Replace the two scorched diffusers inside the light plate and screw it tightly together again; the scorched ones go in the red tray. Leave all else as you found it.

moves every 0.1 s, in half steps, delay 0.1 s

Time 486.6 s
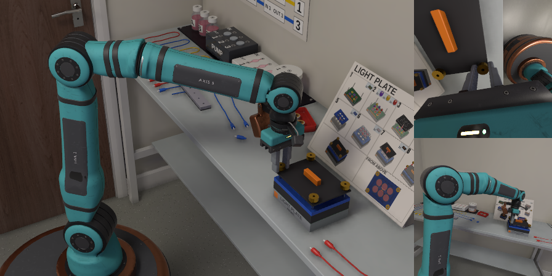C534 R544749589500600500411500454024

R497498501500626500500
R498498500500626500500
R496498500500626500500
R496498501500626500500
R496498502500626500500
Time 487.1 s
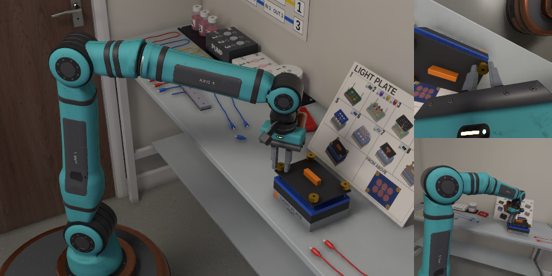C534 R544749589500600500414500551024

R496498501500626500500
R496498502500626500500
R496498500500626500500
R496498501500626500500
R496498502500628500500
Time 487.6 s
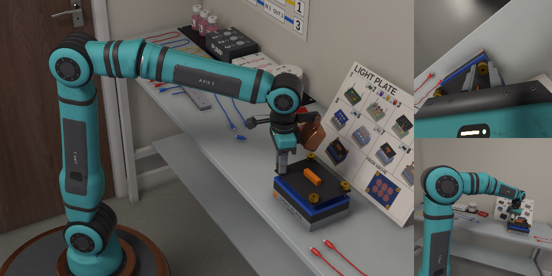C534 R544749588500600500499500600024

R496498502500626500500
R496498501500626500500
R496498502500626500500
R497498503500626500500
R496498502500626500500
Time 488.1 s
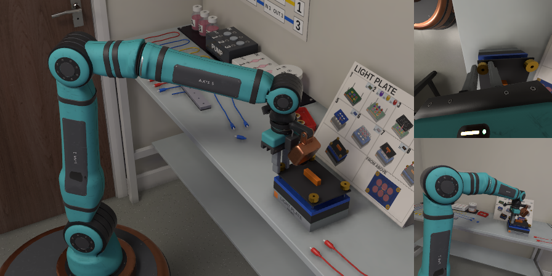C534 R544749588500600500585500553024

R496498503500626500500
R497498503500626500500
R498498504500626500500
R496498503500626500500
R497498503500626500500
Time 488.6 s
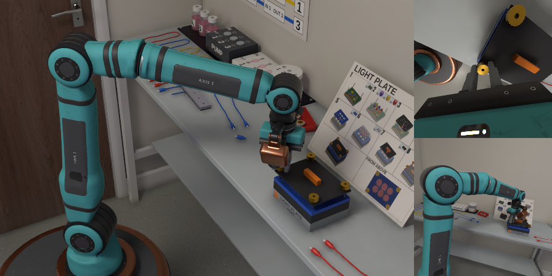C534 R544749588500600500590500456024

R497498502500626500500
R497498503500626500500
R499498502500626500500
R499498502500598500500
R498498502500554500500
